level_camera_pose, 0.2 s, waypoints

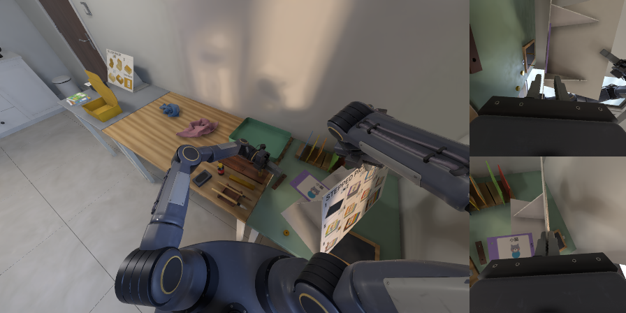R 402 388 286, 65 76 2, 51 -42 -75, 3. L 201 604 408, 76 9 -65, 6 -100 -6, 26. Base. Head 4 50. Camera 1519, 0 77 64, 100 0 0
R601597321565576502551458425003 L550651352576509435506400494026 B500500500 E500500

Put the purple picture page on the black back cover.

R599596319564576509560458432000
